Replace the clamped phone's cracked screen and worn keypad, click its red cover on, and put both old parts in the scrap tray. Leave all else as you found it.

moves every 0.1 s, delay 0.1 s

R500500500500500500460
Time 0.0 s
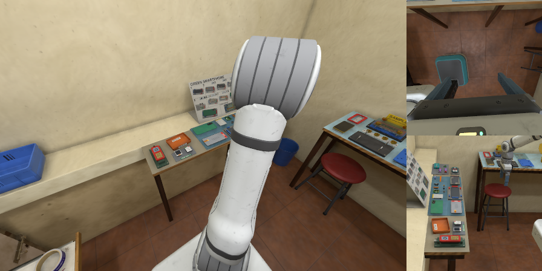C541 R556628384500600500583500556110e525525309

R496501501500500500460
R489503502500500500460
R476506505
R463509509500501500462
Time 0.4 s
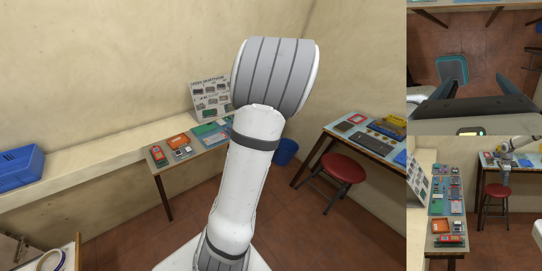C541 R553629385500600500583500556097e524525309

R452511512
R446513513
R444514513500501500500
R444515513
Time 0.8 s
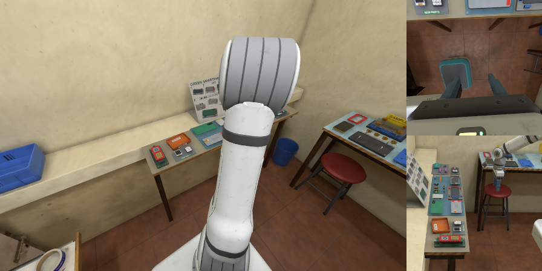C541 R534633390501600500583499555063e520525311

R444514514500501501500
R444514514500501501500
R444514514
R443514514
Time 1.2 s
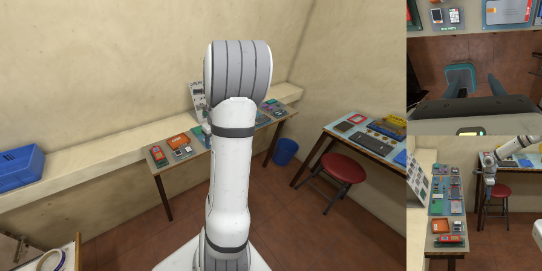C541 R508640395501600500584500554063e512528320

R443514514500501501500
R444514514
R444514514500501500500
R444514513501501500500
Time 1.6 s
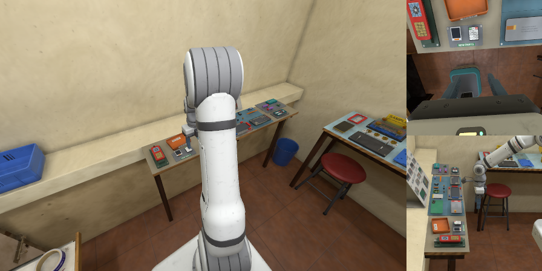C541 R485645401501600500585500553063e503532328

R444514513
R444514513500501501500
R444514514500501501500
R444515514500501501500
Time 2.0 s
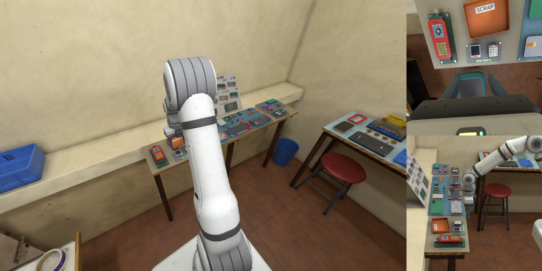C541 R465651405501600500585500552063e495537334

R444514514
R445514514500501500500
R453515512
R465517508500501501500
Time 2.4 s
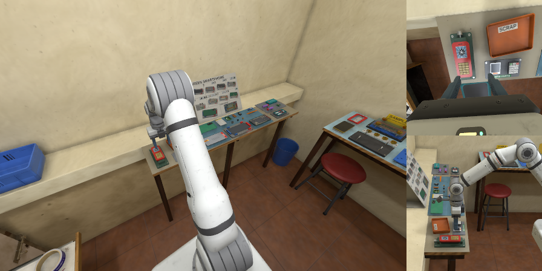C541 R442656411501600500586500551063e482546342

R480516504
R492513502
R498509501
R501506500
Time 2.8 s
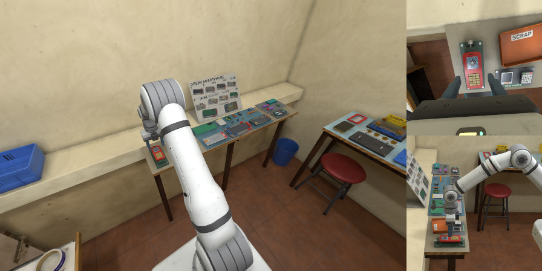C541 R435663412500600499586500550063e476553346

hold
hold
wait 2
R500501500500500500497
R499505500
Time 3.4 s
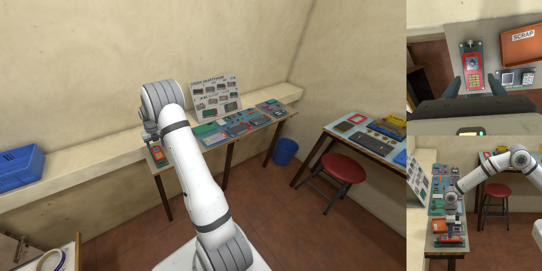C541 R435664412500600499586501550063e476554346

R499510499
R499516499500499500500
R499519499
R499516499
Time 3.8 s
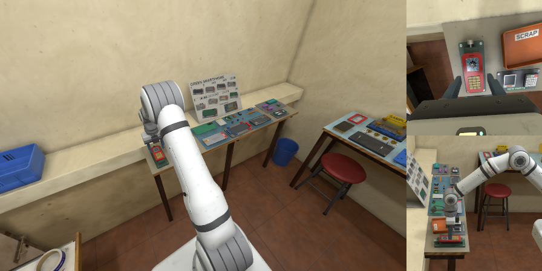C541 R435668412500600499586500551060e474556348

R499511499
R500505500
R500503500
hold
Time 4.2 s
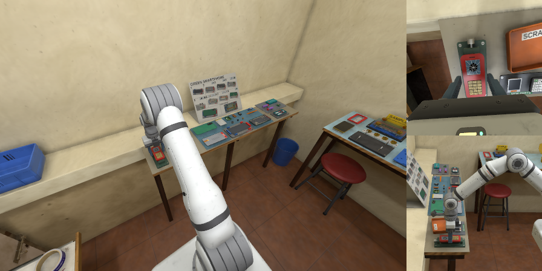C541 R434673412500600499586500551060e474558349

R500501500
R500500500501500500460
R500500500500500500460
R500499500500500500460
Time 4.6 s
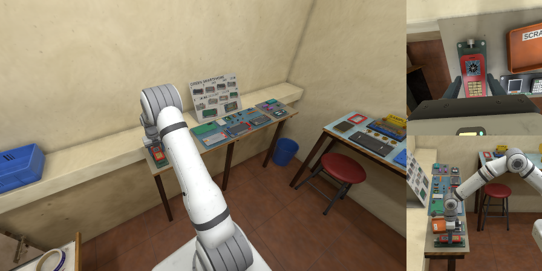C541 R434673412500600500586500551060e474558349

R500500500500500500460
R500500500500500500490
R500500500500500500490
R500500500500500500490
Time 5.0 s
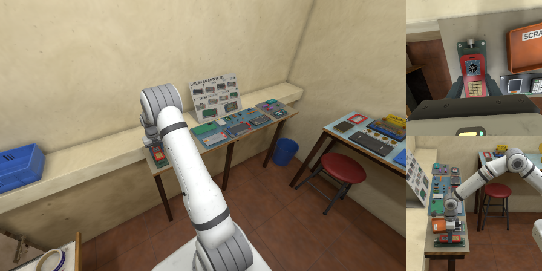C541 R434673412500600500586500551049e474558349

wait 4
R500495500
R500489500
R500483500
R500482500
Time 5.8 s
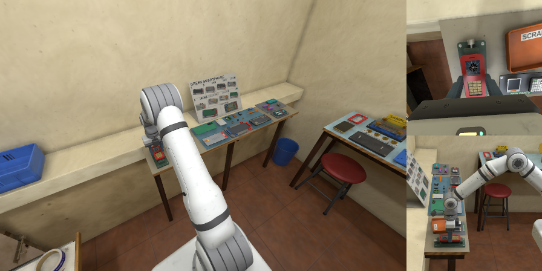C541 R434671412500600500586500551049e474557349

R500490500
hold
hold
hold
R498500506
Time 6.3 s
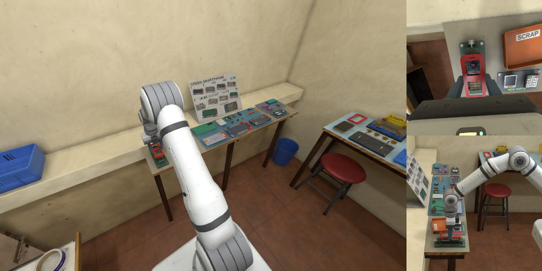C541 R434667412500600500586500551049e475555347

R496500515
R491500529
R487501541
R484501549
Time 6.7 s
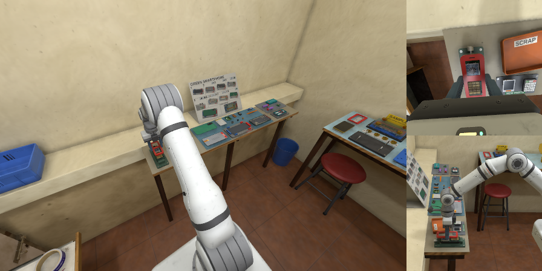C541 R432667418500600499586500551049e474559351

R484501553
R484501550501500500500
R485502546
R488510537
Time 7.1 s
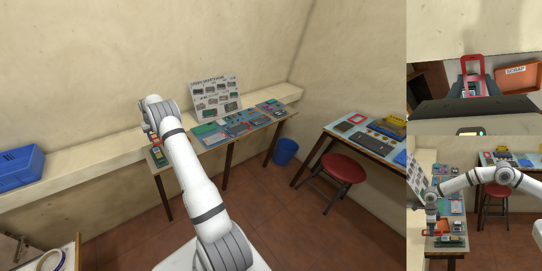C541 R426667438500600499586500551049e470578362

R493524525
R497532513
R498527504
R499517501
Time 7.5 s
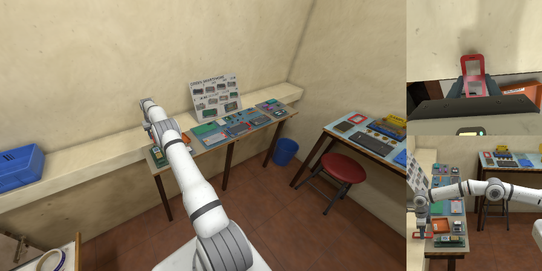C541 R423676448500600499586500551049e467600369

R500509500
R500505500
hold
hold
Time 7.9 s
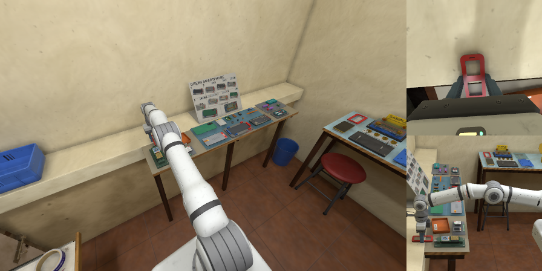C541 R423680449500600500586500551049e467603369

R500502500500500500511
hold
hold
hold
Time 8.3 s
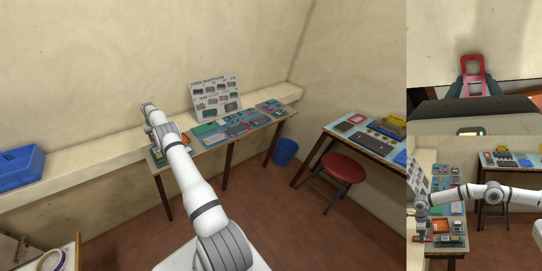C541 R423681449500600500586500551060e467604369

hold
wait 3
R500493499
R500486498
R502476490
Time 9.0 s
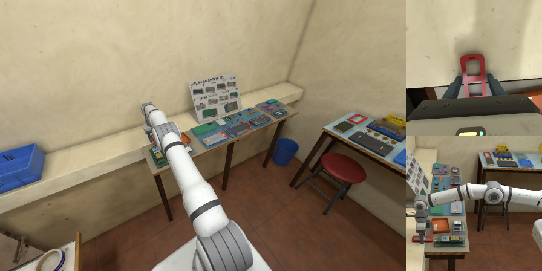C541 R423680449500600500586500551060e467603369

R505472480500500500485
R510474465
R513482453
R515487446
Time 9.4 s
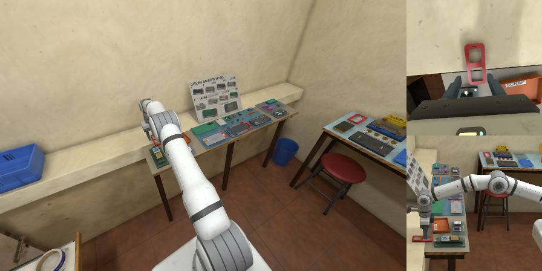C541 R424671441500600500586500551059e469585364

R514490447
R512496457
R509502469
R505507483
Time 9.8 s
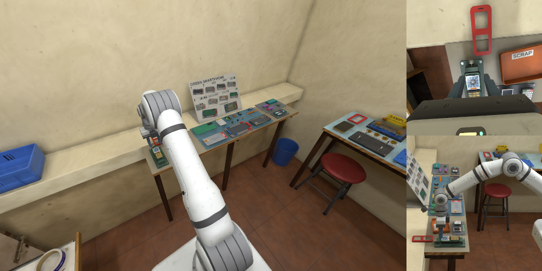C541 R430667422500600500586500551045e472562353

R502508493
R500508499
R500506500
hold
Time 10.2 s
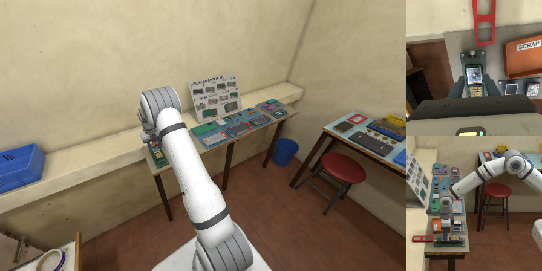C541 R431670417500600500586500551045e473560351

hold
hold
R500503500
R500507500
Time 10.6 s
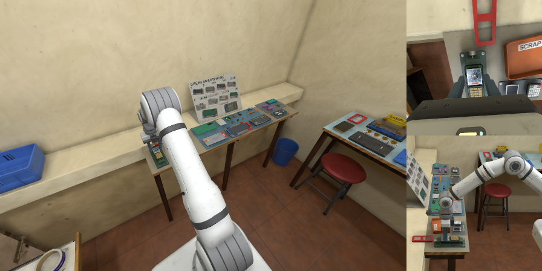C541 R431671417500600500586500551045e472561351

R500508500
R500505500
hold
hold
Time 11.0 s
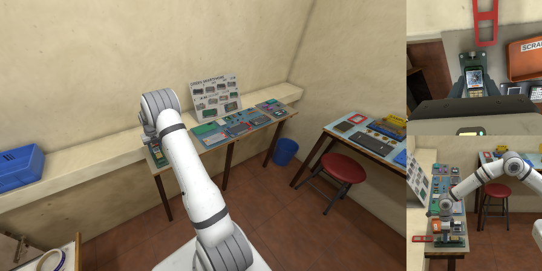C541 R431673417500600500586500551045e472562352

R501500500500499500493
hold
R500500500500500500493
R500500500
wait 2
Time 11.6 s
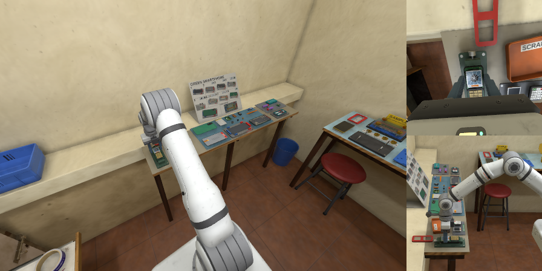C541 R431673417500600500586500551045e472562352

hold
R500500500500500500493
hold
R500500500500500500493
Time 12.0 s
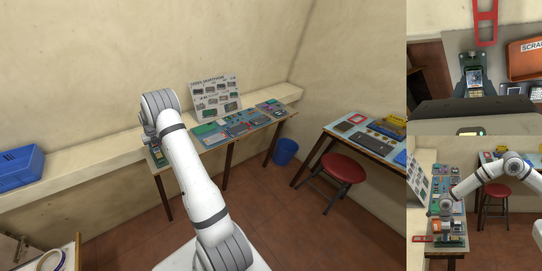C541 R431673417500600500586500551035e472562352

hold
R500500500500500500493
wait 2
R500494499
R502488500
R509484506500499500500
R518487514500497500500
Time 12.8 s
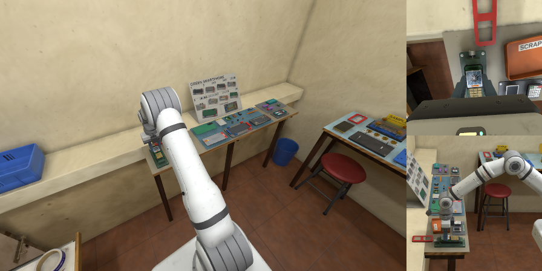C541 R432669418500600500586500552035e473560352

R530495522500496500500
R539502528500495500500
R544505531500494500500
R542506531500494500500
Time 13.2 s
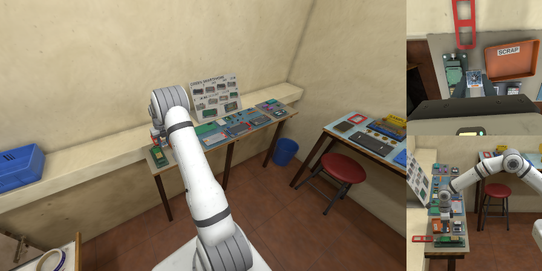C541 R446669428500600499582501558035e480562357

R534507525501495500500
R525509517501497500500
R514510509
R505509503500499500500
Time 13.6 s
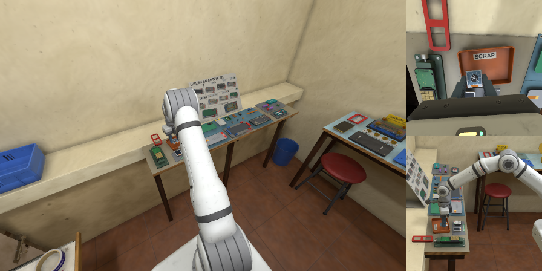C541 R457672436500600500579500561035e485565361

R501506501
R500502500
hold
hold
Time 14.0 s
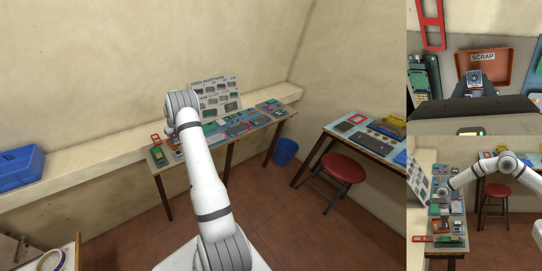C541 R458674437500600500578500562035e486567362

hold
R500505500
R500509500
R500513500
R500512500
